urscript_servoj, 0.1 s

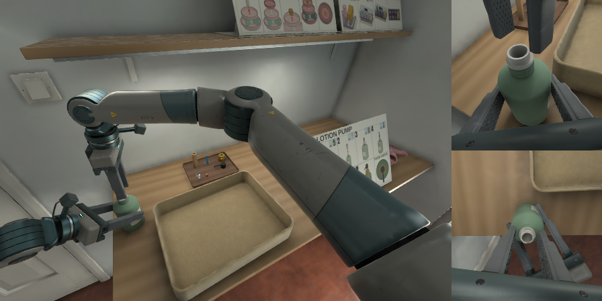R joints 98 -7 -90 74 -82 87 -13, 577 193 167, 0 7 -100, -100 -6 0, 37. L joints 70 68 -92 129 -142 29 -140, 581 198 66, 58 -58 -57, -71 -71 0, 71. Torso joints 625. Head -14 36. Camera 140 -18 586, 78 -20 -59, -24 -97 0
servoj([1.7041, -0.1203, -1.5718, 1.2855, -1.4252, 1.5168, -0.2244]) # right
rq_move(181) # right
servoj([1.2147, 1.1811, -1.6073, 2.2429, -2.4744, 0.4976, -2.4514]) # left
rq_move(113) # left
set_torso([0.625])
set_head([-0.2436, 0.6272])

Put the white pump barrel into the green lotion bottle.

servoj([1.7098, -0.0426, -1.5708, 1.2947, -1.4150, 1.5438, -0.2917]) # right
servoj([1.2163, 1.1804, -1.6091, 2.2422, -2.4702, 0.4989, -2.4529]) # left
rq_move(134) # left
set_head([-0.2409, 0.6274])
